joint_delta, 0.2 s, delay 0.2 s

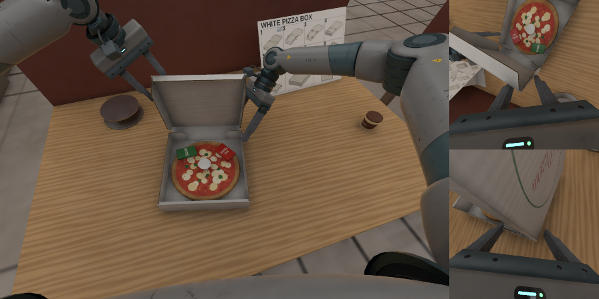R joints 86 30 -111 74 -48 66 -69, 621 -107 53, -33 48 -81, 94 21 -27, 112. L joints 82 41 -69 109 87 -85 96, 625 133 250, 19 -32 -93, -46 80 -37, 56. Torso joints 714. Base. Head -6 54. Camera 129 -6 628, 57 -6 -82, -10 -100 0

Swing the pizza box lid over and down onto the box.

R499512497528491485511488 L511494505499509491507499 B500500500
